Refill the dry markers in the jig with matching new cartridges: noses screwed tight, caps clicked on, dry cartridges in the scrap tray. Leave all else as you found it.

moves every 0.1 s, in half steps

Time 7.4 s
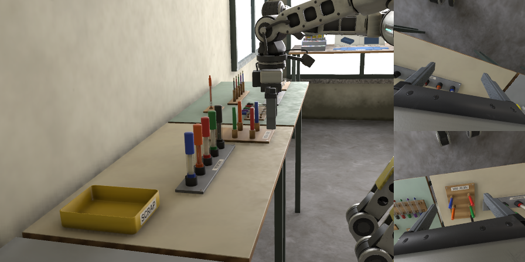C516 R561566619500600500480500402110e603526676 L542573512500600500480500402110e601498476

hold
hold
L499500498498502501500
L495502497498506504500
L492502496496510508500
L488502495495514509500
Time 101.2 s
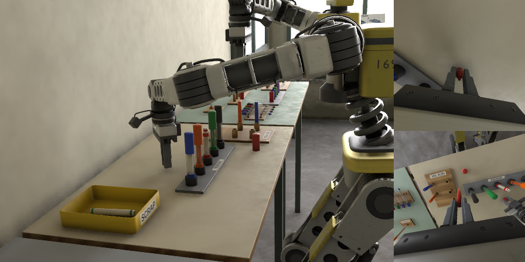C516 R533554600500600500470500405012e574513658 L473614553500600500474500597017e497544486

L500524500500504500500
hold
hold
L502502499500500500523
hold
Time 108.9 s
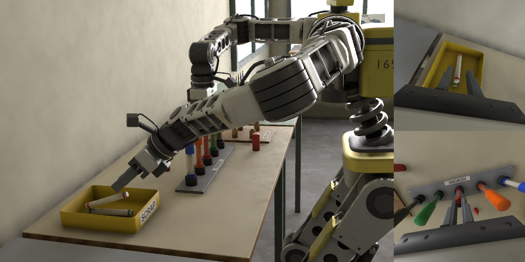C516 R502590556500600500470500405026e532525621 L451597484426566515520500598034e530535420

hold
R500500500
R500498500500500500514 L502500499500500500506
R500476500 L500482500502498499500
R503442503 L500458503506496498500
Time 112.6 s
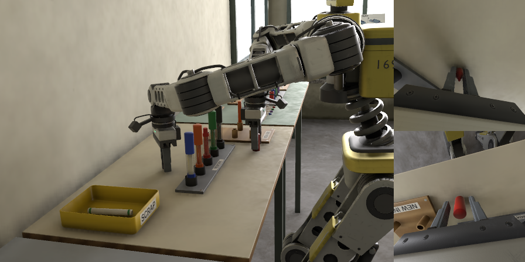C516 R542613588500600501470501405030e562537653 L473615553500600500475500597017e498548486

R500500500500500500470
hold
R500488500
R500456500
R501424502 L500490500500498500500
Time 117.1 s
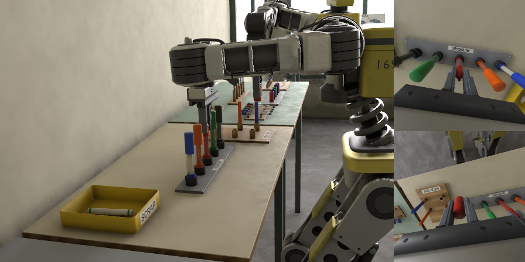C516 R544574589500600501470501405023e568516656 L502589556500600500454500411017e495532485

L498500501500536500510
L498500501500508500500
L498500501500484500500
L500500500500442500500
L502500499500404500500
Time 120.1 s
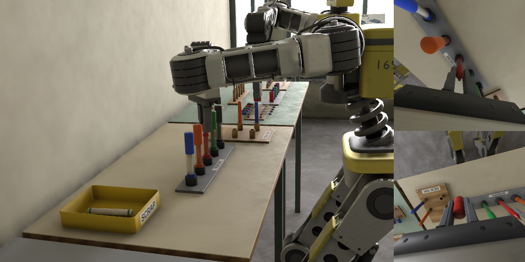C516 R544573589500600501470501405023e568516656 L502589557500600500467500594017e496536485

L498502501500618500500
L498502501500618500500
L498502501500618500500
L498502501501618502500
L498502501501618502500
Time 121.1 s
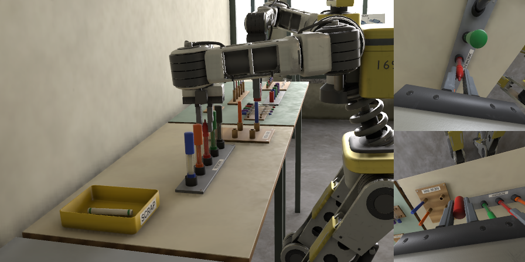C516 R544573589500600501470501405023e568516656 L502589556501600500596499470017e495533485

L501502502501618502500
L501502502502618499500
L500502500502618499500
L500502500500618500500e500490503
L501502502500618500500
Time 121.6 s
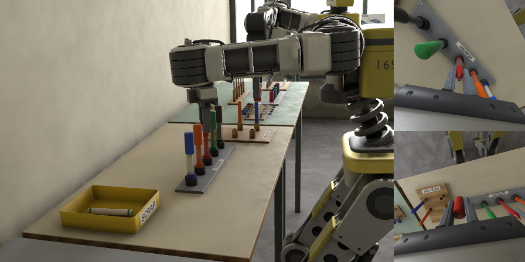C516 R544573589500600501470501405023e568516656 L502589556500600500516500401017e495532485

L500500500502618499500
L500500500502610499500
L500500500500574500500
L500500500500536500500
hold
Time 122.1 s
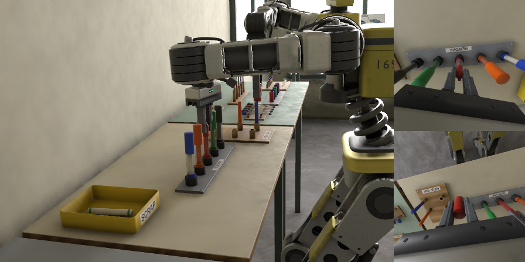C516 R544574589500600501470501405023e568516656 L502589556500600500442500419017e495531485

hold
L500500500500500500500
hold
L500500500500500500510
L500500500500494500500
L500500500500480500500
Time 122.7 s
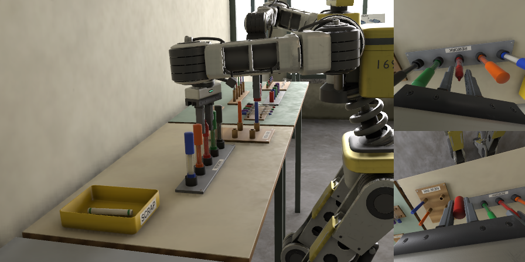C516 R544573589500600501470501405023e568516656 L502589556500600500441500419027e495531485

L501500502500442500500
L501500502500404500500
L500500500500386500500
L500500500500382500500
L500500500500382500500
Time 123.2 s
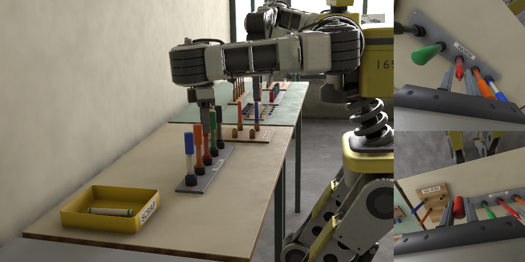C516 R544573589500600501470501405023e568516656 L502589557500600500521500402027e495532485

L500500500500384500500
L500500500500384500500
L500500500500382500500e500498500
L498500501500382500500
L498500501500382500500
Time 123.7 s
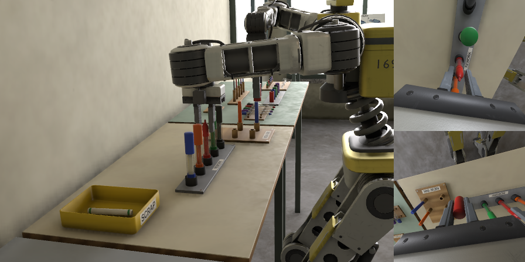C516 R544573589500600501470501405023e568516656 L502589557500600500597500475027e495533485

L500500500500382500500
L500500500500384500500
L500500500498384501500
L500500500498382501500
L500500500500382500500
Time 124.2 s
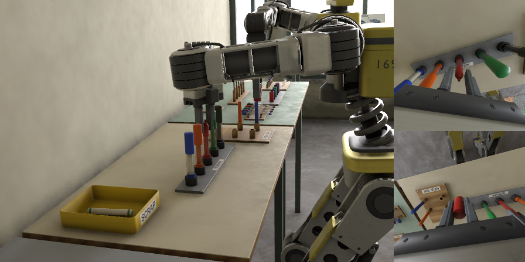C516 R544574589500600501470501405023e568516656 L502589557500600500574500568027e495534485

L500500500500384500500
L500500500500384500500
L500500500500382500500
L500500497500382500500
L500500500500390500500e500502500
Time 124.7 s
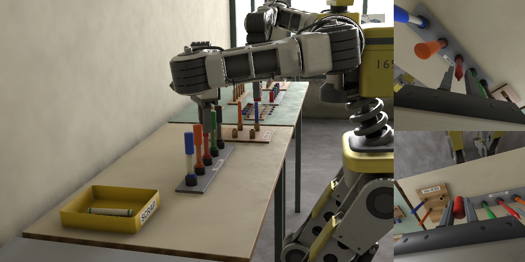C516 R544573589500600501470501405023e568516656 L502589557500600500462500592027e496537485

L500500500500426500500
L500500500500466500473
L500502500500494500500
L500502500500516500500
L498502501500558500500
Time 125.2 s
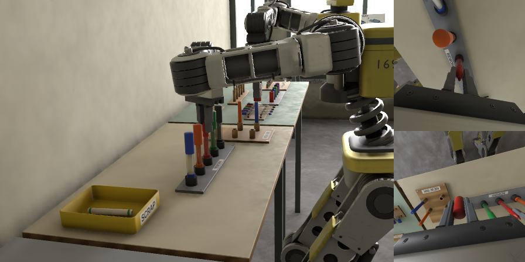C516 R544573589500600501470501405023e568516656 L502589556500600500436500577017e496537485

L498502501500596500500
L498502501500614500500
L498502501500618500500
L498502501500618500500
L500502500500618500500
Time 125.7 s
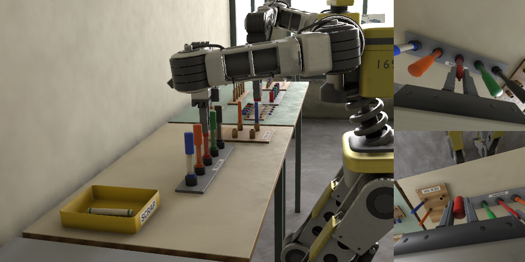C516 R544573589500600501470501405023e568516656 L502589557500600500532500595017e496535485

L500502500500618500500
L500502500500618500500
L498502501500616500500
L500502500502616499500
L500502500503618500500
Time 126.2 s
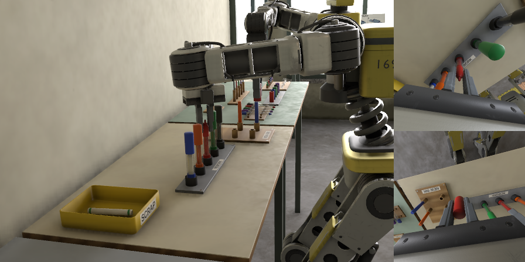C516 R544573589500600501470501405023e568516656 L502590556501600500599500514017e495534485

L501502502501618502500
L501502502500618500500
L500502500500618500500
L500502500502618499500
L500502500502616499500
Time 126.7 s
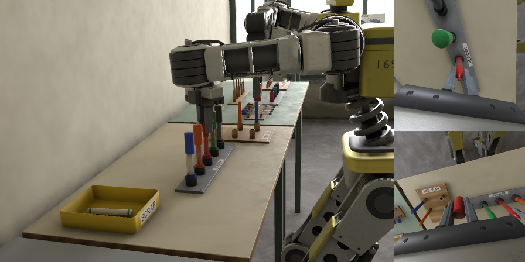C516 R544573589500600501470501405023e568516656 L502590556500600500556500417017e495533485

L500502500500616500500
L500502500500618500500
L500500500500620500500
L500500500500612500500
L500500500500576500500
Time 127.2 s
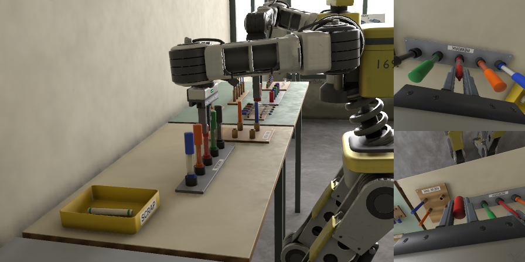C516 R544574589500600501470501405023e568516656 L502590556500600500454500411018e495532485

L500500500500538500500
hold
L500500500500504500500
hold
hold
L500500500500502500523
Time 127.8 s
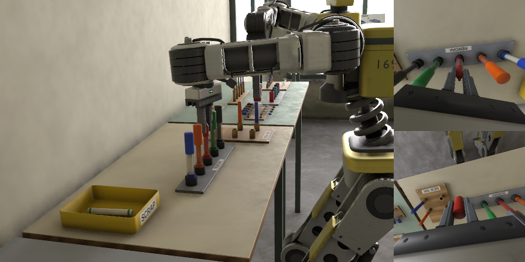C516 R544573589500600501470501405023e568516656 L502590556500600500440500420017e495532485

hold
hold
hold
L499482498500498500500
L499452496500494500500
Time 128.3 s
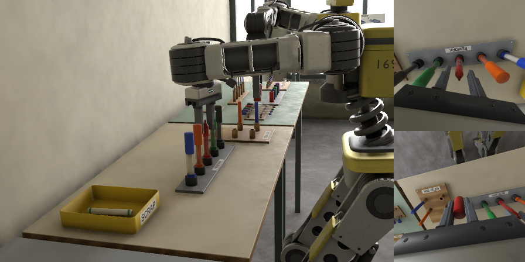C516 R544573589500600501470501405023e568516656 L502589556500600500439500420040e495531484

R487498490 L492436481500490500500
R464496473 L480438454500486500500e502464452
R440492453 L467454426499484498500e505472425
R423490439 L458474405499484498500e513486406
R412490432498500501500 L454492395500484500500
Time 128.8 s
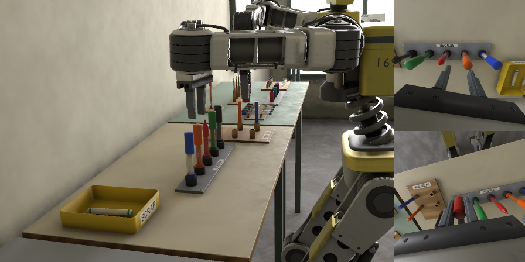C516 R532572580501600501470501405023e555513648 L495575541500600500451500413040e497523469

R410490429 L453498391500484500500
R411490431 L453498391500484500500
R411494431 L453498391500484500500
R419508437e451500429 L453498393499484498500
R435530450 L453500393497482500500
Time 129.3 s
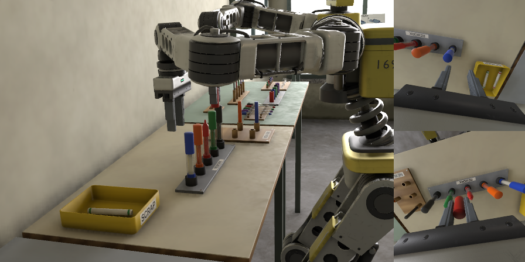C516 R508571561501600500470500405023e537513627 L482574511500600501465501407040e507525443

R455556467 L453500393498482501500
R480578485 L452498392500484500500
R495574497 L454498395500484500500
R498552501 L459500404498486501500
R500534500 L466500422498488501500
